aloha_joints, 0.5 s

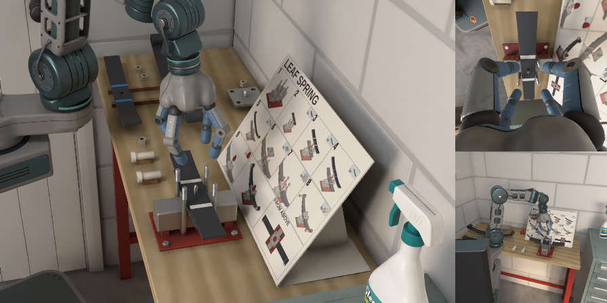R joints 25 51 3 103 -2 66 -8, 309 -428 182, 5 -14 -99, 41 -90 14, 67, tips 0 -43 157, 43 0 158, 0 43 157, -43 0 157. Torso joints 571. Base. Camera -318 -1331 913, 51 65 -56, 80 -59 5
[0.431, 0.887, 0.044, 1.797, -0.031, 1.155, -0.145, 0.42, 0.000, -0.043, 0.157, 0.043, 0.000, 0.158, 0.000, 0.043, 0.157, -0.043, 0.000, 0.157, 0.571, 0.000, 0.000, 0.000]

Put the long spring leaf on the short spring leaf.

[0.125, 1.050, -0.427, 2.299, -0.069, 0.886, 0.025, 0.42, 0.000, -0.042, 0.158, 0.043, 0.000, 0.158, 0.000, 0.043, 0.157, -0.043, 0.000, 0.158, 0.571, 0.000, 0.000, 0.000]
